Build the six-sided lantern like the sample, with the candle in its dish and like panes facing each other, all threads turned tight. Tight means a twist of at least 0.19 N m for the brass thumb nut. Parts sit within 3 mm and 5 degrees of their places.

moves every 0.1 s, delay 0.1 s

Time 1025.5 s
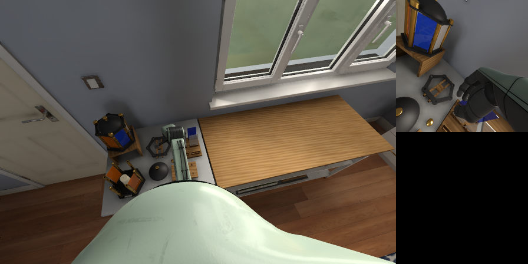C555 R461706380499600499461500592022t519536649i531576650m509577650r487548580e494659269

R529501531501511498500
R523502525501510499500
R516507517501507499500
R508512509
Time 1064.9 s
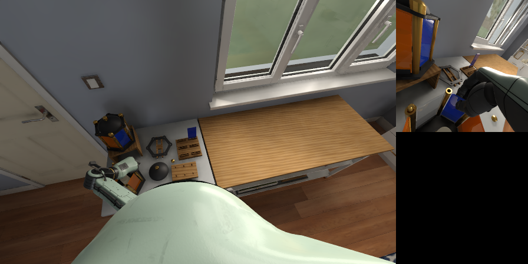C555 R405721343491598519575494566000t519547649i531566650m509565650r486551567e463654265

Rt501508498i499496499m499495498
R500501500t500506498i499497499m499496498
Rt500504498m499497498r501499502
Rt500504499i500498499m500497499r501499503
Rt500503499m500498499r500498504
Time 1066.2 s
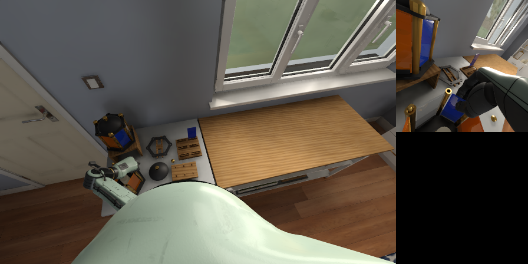C555 R405721343491598519575494566001t519545649i531566650m508565650r486549574e463654265

Rt500502500
Rt500501500i500499500m500499500r500500501
Rt500499500i500501500m500499500r500500499
Rm500501500r500500499
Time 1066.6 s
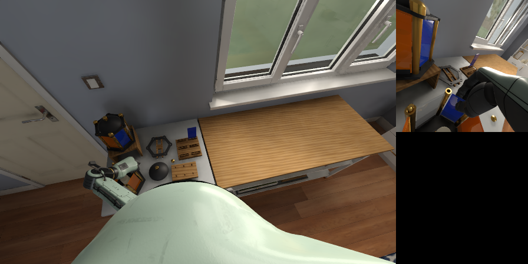C555 R405721343491598519575494566002t519545649i531566651m508566650r486549575e463654265

Ri500501500r500500499
Rt500499500i500502500m500502500r500500501
Rt500497500i500503500m500503500
Rt500495500i500506500m500506500r500500502
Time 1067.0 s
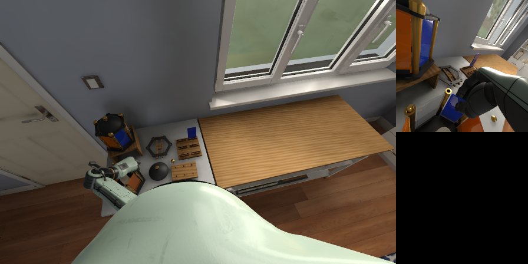C555 R405721343491598519575494566005t519544649i531568650m508567650r486549574e463654265

Rt500497500i500504500r500500503
Rm500503500r500500504
Rt501501500i500499500m500499500r500500505
R500498501t501497500i500503500m500502500r500500505
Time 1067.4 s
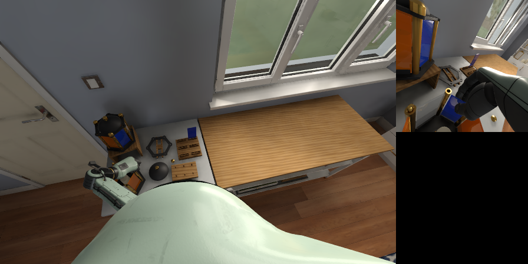C555 R405721343491598519575494566013t519540649i531572650m508572650r486549576e463654265

R500494501500500500500t500495500i500505500m500505500r500500506
R500487501m500505500r500500504
R501481501r500500501
R504481503500499500500r500500498
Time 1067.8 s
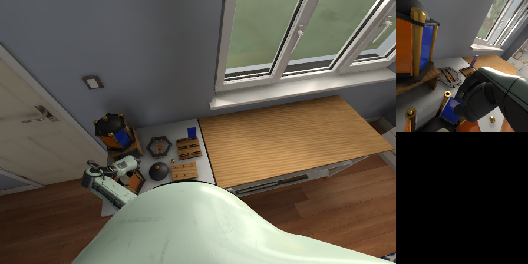C555 R405715343491598519575494566022t519536649i531577650m508577650r486548582e464654264

R509484506500497499500
R517485514499494499500
R524483521498491499500
R529481525498489499500
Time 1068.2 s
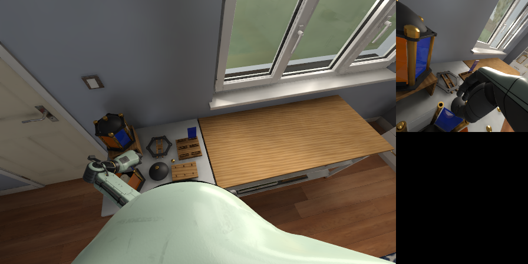C555 R411709347491598517570494571022t519535649i531577650m508577650r486548580e468655264

R531480526498488499500
R530485524499489499500
R526491521499491499500
R528497524499490498500
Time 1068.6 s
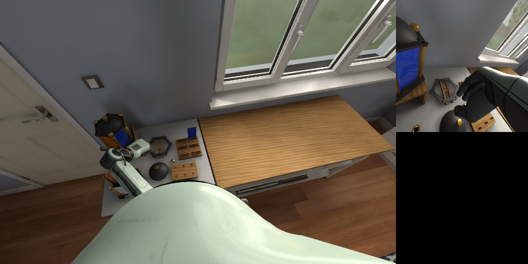C555 R424702358489599512557496582022t519535649i531577650m508577650r486548580e477658264

R534499530499488498500
R539500532499487498500
R541500533499487498500
R541500534499486498500
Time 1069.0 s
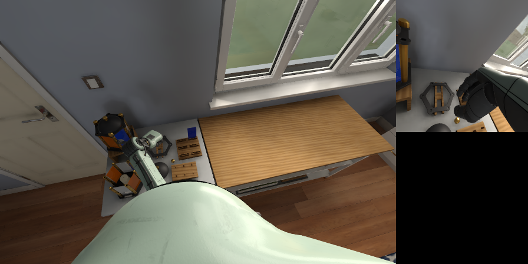C555 R439701370490599507540497592022t519535649i531577650m508577650r486548580e483659266

R541500535499486497500
R540501534499486497500
R540504534500486497500
R540504534500487497500
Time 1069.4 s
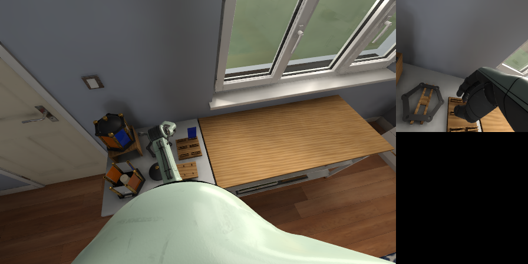C555 R457702385493600503519498598022t519535649i531577650m508577650r486548580e488658272

R541504533500487497500
R540505533500486498500
R540505533499486497500
R538504532499487497500
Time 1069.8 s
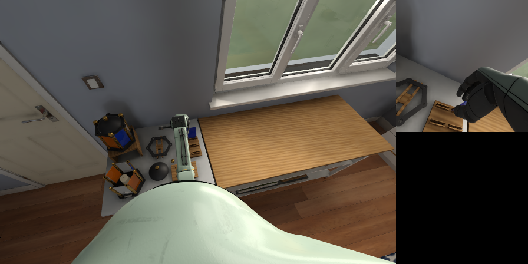C555 R475704400496600501498499600022t519535649i531577650m508577650r486548580e493655282

R536504531500488498500
R529504524500490498500
R521503517500493498500
R511508509501496499500
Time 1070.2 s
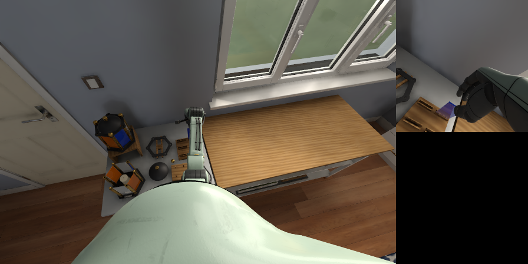C555 R490706412500600499481501598022t519535649i531577650m508577650r486548580e499648296

R504514503
R500514499
R499509500
hold
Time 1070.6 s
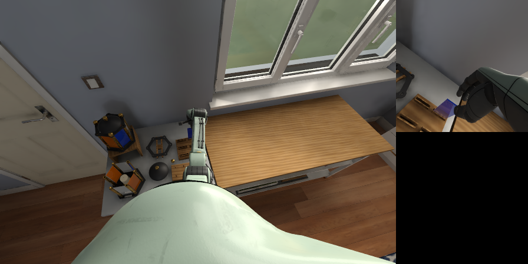C555 R492711413500600500478500598022t519535649i531577650m508577650r486548580e501646299

R500501500
hold
hold
R500505500
R500511500
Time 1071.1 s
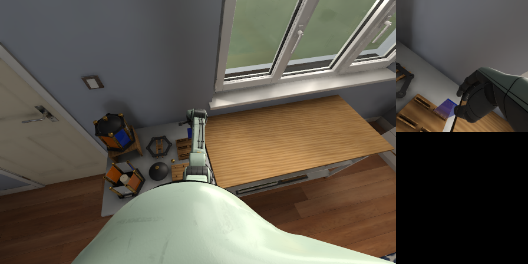C555 R492711413500600500479500598022t519535649i531577650m508577650r486548580e501646299

R500516500
R500519500
R500516500
R500510500500500500500
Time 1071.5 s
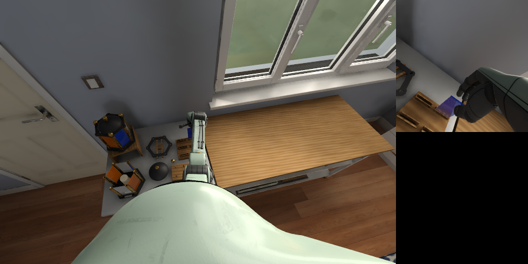C555 R492718413500600500479500598022t519535649i531577650m508577650r486548580e501646300

R500505500
hold
hold
Rt500503500i500497500m500498500
Rt500507500i500493500m500495500
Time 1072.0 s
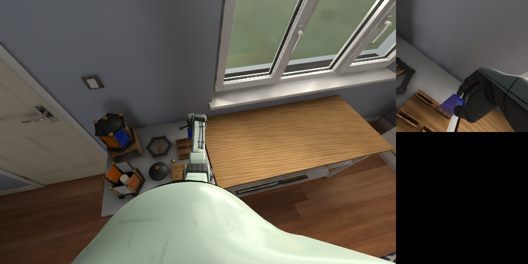C555 R492721414500600500479500598022t519535649i531577650m508577650r486548580e501645301

Rm500495500
Rt500506500i500493500m500494500
Rt500506500i500493500m500494500
Rt500505500i500493500m500494500
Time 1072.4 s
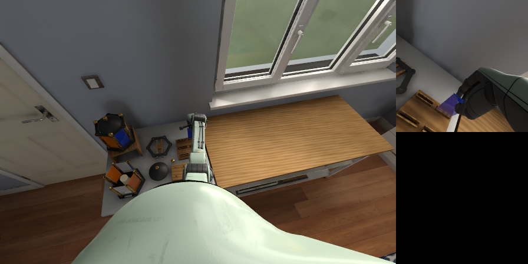C555 R492721414500600500479500598010t519542649i531570651m508571650r486548580e501645301

Rt500506499i500494499m500494499
Rt500502499i500497499m500497499
Rt501507498i499496498r500500499
Rt501512496i498494498m499497498r500500496
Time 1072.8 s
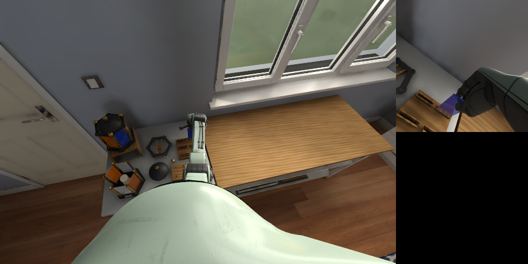C555 R492721413500600500479500598001t519545649i531565651m508566650r486548580e501645301

R500499500t502515495i498492497m499495497
R500494500r500500496
R499488499r500500497
R496481497500498500500r500500497
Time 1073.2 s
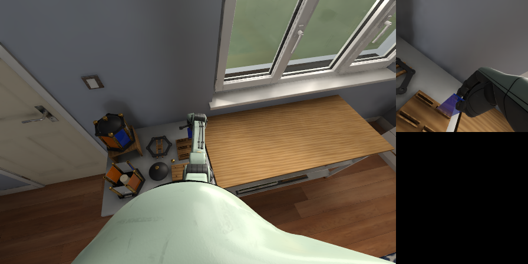C555 R492719413500600500479500598000t519547649i531564650m508565649r486549575e501645301

R491476493500495500500r500501497
R482474485500490500500r500501497
R473476477500485500500
R468475474500483500500r500501497
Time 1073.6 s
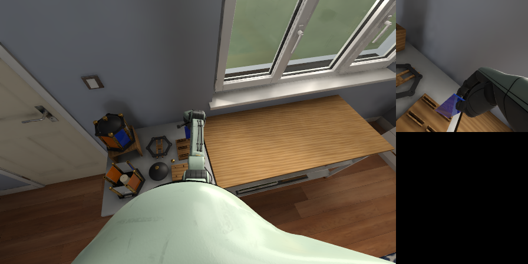C555 R484708407500600501465500594000t519547649i531564650m508566649r486550571e499649294

R466474472500482500500
R465473471499481501500
R465473471499481501500r500501498
R465473471499481501500
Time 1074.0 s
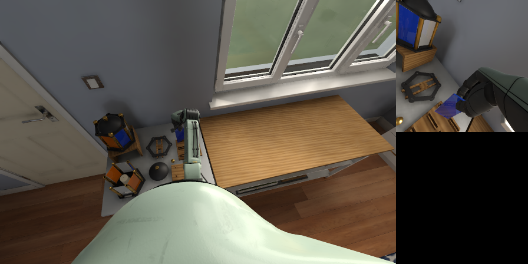C555 R471698396500600501443499582000t519547649i531564650m508566649r486550569e497652289

R465473471499481501500
R465473471499481501500
R465473471499481501500
R464473471499481501500
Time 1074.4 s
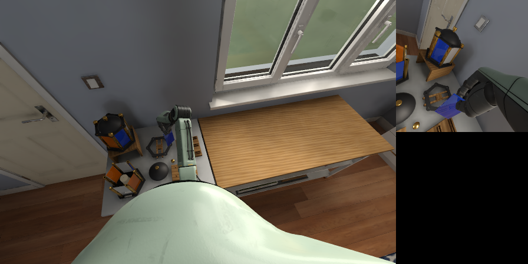C555 R456686383499600502422499563000t519547649i531564650m508566649r486551568e494653286

R464473471499481501500
R464476471499480501500
R463481470500480501500
R461488468499481501500
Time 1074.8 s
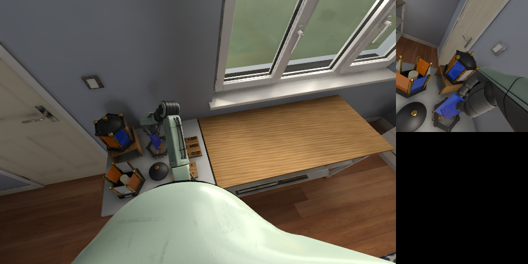C555 R438674369498600502406498534000t519547649i531564650m508566649r486551568e488653286

R460495467499481501500
R459498467499481501500
R459499467499481501500
R460500467499481501500
